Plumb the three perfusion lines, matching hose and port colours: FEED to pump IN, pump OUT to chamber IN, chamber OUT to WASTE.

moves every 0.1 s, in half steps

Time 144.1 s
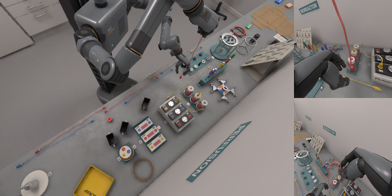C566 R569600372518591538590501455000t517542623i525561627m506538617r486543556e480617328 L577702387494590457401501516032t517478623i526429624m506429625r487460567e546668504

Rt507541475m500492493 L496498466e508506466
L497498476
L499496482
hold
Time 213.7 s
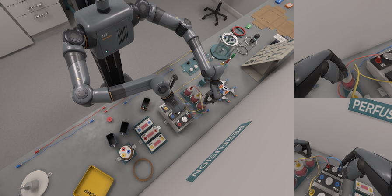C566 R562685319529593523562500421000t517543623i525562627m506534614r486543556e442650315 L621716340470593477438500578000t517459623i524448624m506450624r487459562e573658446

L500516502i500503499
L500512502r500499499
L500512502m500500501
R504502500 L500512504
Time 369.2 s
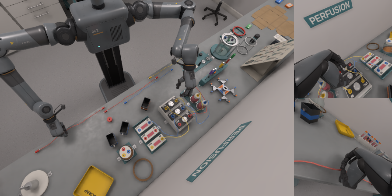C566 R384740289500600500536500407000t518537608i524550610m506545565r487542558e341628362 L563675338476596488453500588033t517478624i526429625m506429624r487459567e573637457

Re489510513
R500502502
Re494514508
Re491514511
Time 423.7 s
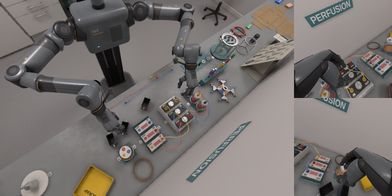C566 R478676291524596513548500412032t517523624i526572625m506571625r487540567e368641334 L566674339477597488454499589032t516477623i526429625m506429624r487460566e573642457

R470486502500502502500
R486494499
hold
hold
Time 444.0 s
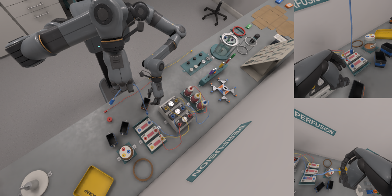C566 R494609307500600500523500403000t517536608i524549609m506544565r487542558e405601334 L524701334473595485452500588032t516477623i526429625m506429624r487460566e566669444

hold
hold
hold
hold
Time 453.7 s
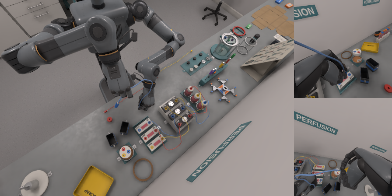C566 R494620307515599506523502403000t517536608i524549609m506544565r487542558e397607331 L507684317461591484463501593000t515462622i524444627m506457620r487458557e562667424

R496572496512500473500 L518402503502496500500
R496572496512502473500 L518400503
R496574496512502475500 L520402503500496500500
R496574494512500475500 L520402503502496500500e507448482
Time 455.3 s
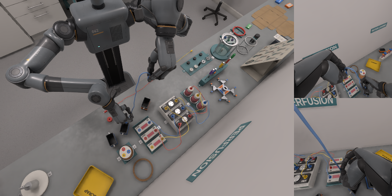C566 R494685304554579529527516405000t517536608i524549609m506544565r487542558e372642333 L515602316462591483453497588000t516463623i524444627m506458620r486457556e555622404

R500514500 L502480500
L502492500i497540477
hold
hold
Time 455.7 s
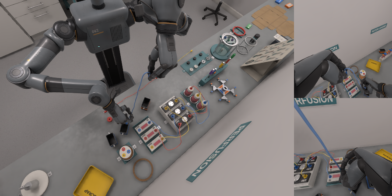C566 R494686304554579529528516405000t517536608i524549609m506544565r487542558e371643333 L515601316462591483453497588000t516463623i524444627m506459620r486457556e554620404

hold
hold
Ri500496497
Rt500498500i500504499m500500503r500499502
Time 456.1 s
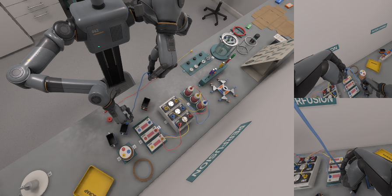C566 R494686304554579529528516405000t517536608i524549609m506544565r487542558e371643333 L515601316462591482453497588000t516463623i524444627m506459620r486457556e554620404

Rt500489500i502517500m500500506r500499505
Rt500482501i502524500m500499508r500500507
Rt500484500i502521500m500500507r500500506
Rr500499504
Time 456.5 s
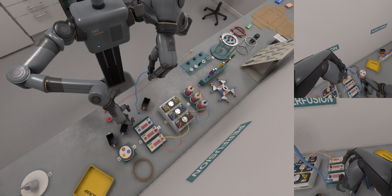C566 R494686304554579529528516405022t517520608i526573609m506543574r487541565e371643333 L515600316462591482453497588000t516463623i524444627m506459620r486457556e554620404

hold
Ri500501500
Rt500499500
R498500500
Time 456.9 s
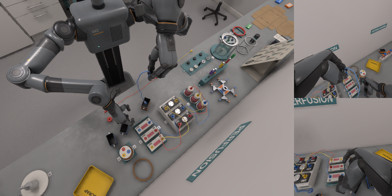C566 R494686304554579529528516405025t517518608i527575609m506544575r487540566e371643333 L515600316462591482453497588000t516463623i524444627m506459620r486457556e554620404

R492496496 Lt512455472i497541476
R477490487e484480507
R457484479
R440478470
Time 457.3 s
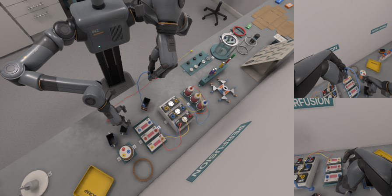C566 R488683301554579529528516405025t517518608i527575609m506544575r487540566e367640335 L515601316462591482453497588000t517463623i524443627m506460620r486457556e554620404

R434474468
R449478475
R469488484
R487494491
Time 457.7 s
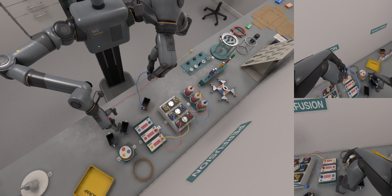C566 R478679296555579529527516405025t517518608i527575609m506544575r487540566e360634340 L515600316462591482453497588000t517463623i524443627m506461619r486457556e554620404

hold
R500500500500502502500
hold
R500500502500500500500
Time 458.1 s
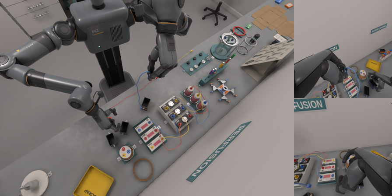C566 R478680296554579529527516405025t517518608i527575609m506544575r487540566e360634340 L515601316462591482453497588000t517463623i524443627m506462619r486457556e554620404

hold
L500500500t511456473i497542475
Rt500499501i500501503m500500501
Rt500495508i500509511m500502514
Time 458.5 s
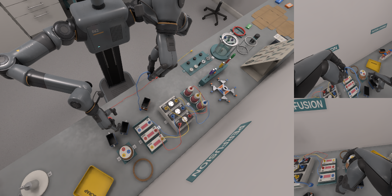C566 R478680296554579529527516405026t517517608i527576611m506544575r487540566e360634340 L515601316462591482453497588000t518462623i524443627m506464617r486457556e554620404

Rt500484514i501520515m500515534
Rt500476513i502526511m500545546
Rt500476506i502520503m500554534 Lt510456474m500507494
Rt500484501m500543516
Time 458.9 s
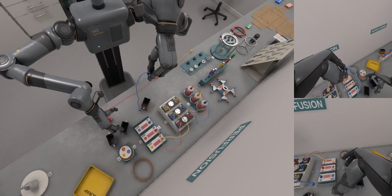C566 R478680296554579529527516405088t517492623i529603624m506589624r487540566e360634340 L515601316462591482453497588000t518462623i524443627m506465616r486457556e554620404

Ri500504499m500526502
Lt511457474
Lt512458474m500506494
Lt510457474
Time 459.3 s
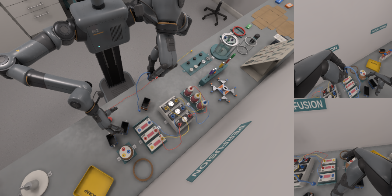C566 R478680296554579529527516405096t517487622i529607623m506606625r487540566e360634340 L515601316462591482453497588000t519462623i524442627m506468613r486457556e554620404

Rm500501500
Lt509457474m500503498
R502500500t500510502i499491502m500495500
R502502500t500516502i499485502m500490500
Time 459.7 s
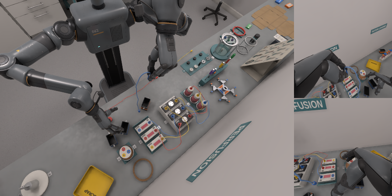C566 R478680296554579529527516405094t517492623i529601625m506604625r487540566e360634340 L515601316462591482453497588000t518461623i524442627m506469613r486457556e554620404

R502506502498498502500t500516501i499485501m500488500
R504512504496496504500t500511500i499489500m500488500
R504516508494494506500t500510500i499491500m500488500
R504520508492494508500t500512500i499490500m500488500 Lt509458475i497544474
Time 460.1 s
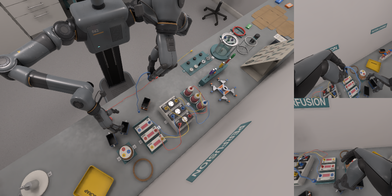C566 R478682297551582528530514405062t517509624i527586625m506589625r487540566e361635340 L515601316462591482453497588000t518461623i524442627m506469613r486457556e554620404

R506520508492494508500t500515500i499490500m500488500
R506522508494492506500i499490500m500488500
R506522508494492506500t500507500i500495500m500488500
R506520508492494508500t500502500i499494500m500495500
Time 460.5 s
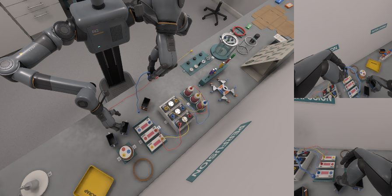C566 R479687298545586525534510407037t517521624i526575625m506574625r487540566e362637338 L515601316462591482453497588000t518461623i524442627m506469613r486457556e554620404

R506520508492494508500t500500499i500497499
R505520510494494506500t501514497i499490498m500493498r500500499
R503518512494494506500t500501500i500498500m500498500r500500501
R501518514492494506500t501512497i499493499m500493498r500500499
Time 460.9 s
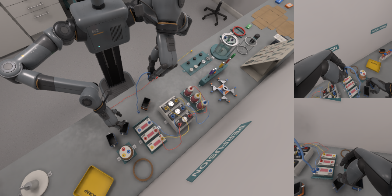C566 R480692301539589522538506408025t517527623i526569624m506570624r487540567e364639338 L515601316462591482453497588000t518461623i524442627m506469613r486457556e554620404

R501518514492494506500t499494501i500503501m500502501r500500501
R501518516494494506500e504498496
R501518516494494506500e504498496
R501516514494494506500e504508498
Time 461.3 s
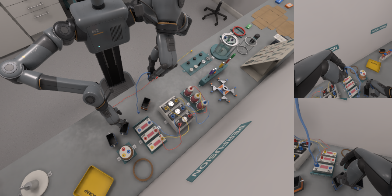C566 R480696304534592519542503409031t517523623i526571625m506571625r487540567e364640337 L515601316462591482453497588000t518461623i524442627m506469613r486457556e554620404

R501516516494494506500e504512498
R499518516494494506500e500508500
R499518514494494506500
R501514512494496506500 Lt508459475
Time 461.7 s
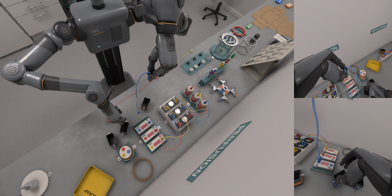C566 R480700307530594516546501411032t516523623i526571625m506571625r487540567e365642337 L515601316462591482453497588000t518461623i524442627m506469613r486457556e554620404

R501512512496496504500
R500510508
R500506504498498502500
R500502502
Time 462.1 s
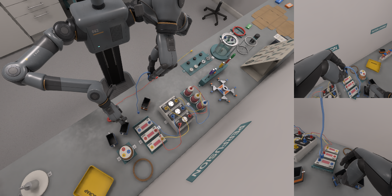C566 R480702308527595515548500412032t516523623i526571625m506571625r487540567e365643337 L515601316462591482453497588000t517461623i524442627m506469613r486457556e554620404

hold
hold
hold
R510500503498500496500
R526502504496500492500
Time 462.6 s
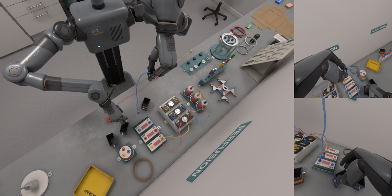C566 R482702309529595514548498412032t516523623i526571625m506571625r487540567e365644337 L515601316462591482453497588000t517461623i524442627m506469613r486457556e554620404

R546506507495500486500
R562508510493500480500
R563508512493500480500
R557504513493500484500
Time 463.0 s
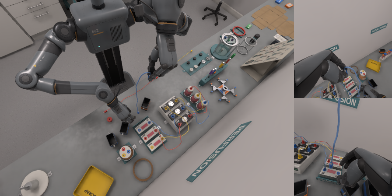C566 R495703311542590509547488413032t516523623i526571625m506571625r487540567e372654335 L515601316462591482453497588000t517461623i524442627m506469613r486457556e554620404

R545500515e530530494
R533498516498502496500e529512492
R521498513e518508495
R514498507500500500500
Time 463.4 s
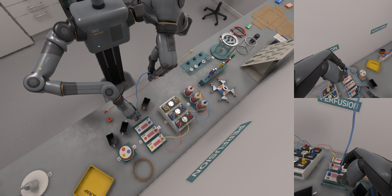C566 R502703313544589508546485412032t516523623i526571625m506571625r487540567e378658333 L515601316462591482453497588000t517461623i524442627m506469613r486457556e554620404

R506500502
hold
hold
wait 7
Rt500504500i500495500m500496500
